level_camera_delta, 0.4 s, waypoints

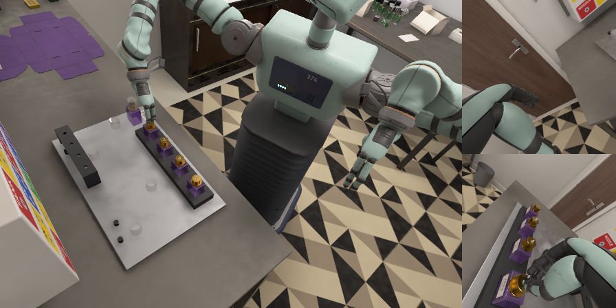R -163 668 660, 1 100 -4, 33 -4 -94, 6, tips 14 28 105, 20 46 105, 6 47 106. L 338 474 373, 0 100 0, 50 0 87, 81, tips 13 10 103, 18 -89 104, 3 -90 105. Base. Camera 784, 11 77 63, 99 -14 0

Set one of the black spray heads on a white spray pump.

R499507500499500500494t499510497i499496498m499493497 L500500500 B500500500
